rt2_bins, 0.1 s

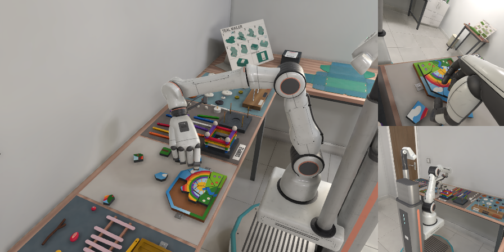R 452 231 43, -10 1 -100, -62 78 6, 25, tips 24 34 155, 24 100 157, 9 62 105, -14 57 94, -31 56 84. Camera 87 960 787, 38 -73 -57, -89 -46 -1

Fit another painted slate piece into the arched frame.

0 131 116 125 126 127 118 208 128 128 128 128 128 128 128 128 128 128 128 128 128 128 128
